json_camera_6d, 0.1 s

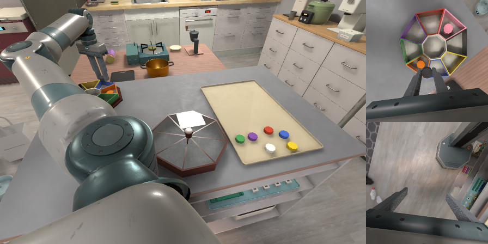R 526 348 -10, 0 72 70, -47 -62 63, 128. L -406 -227 855, 1 72 69, -93 -25 28, 35. Base. Head 62 44. Camera 537, 0 -72 -70
{"right": {"position": [0.526, 0.348, -0.010], "rotation": [-0.883, 0.325, -0.337, -0.468, -0.616, 0.633], "gripper": 0.128}, "left": {"position": [-0.406, -0.227, 0.855], "rotation": [-0.378, 0.644, -0.665, -0.926, -0.253, 0.282], "gripper": 0.035}, "base": [0.000, 0.000, 0.000], "head": [1.083, 0.770]}

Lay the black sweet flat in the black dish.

{"right": {"position": [0.526, 0.349, -0.010], "rotation": [-0.883, 0.325, -0.338, -0.468, -0.616, 0.633], "gripper": 0.128}, "left": {"position": [-0.428, -0.217, 0.875], "rotation": [-0.378, 0.645, -0.664, -0.926, -0.263, 0.272], "gripper": 0.032}, "base": [0.000, 0.000, 0.000], "head": [1.082, 0.769]}
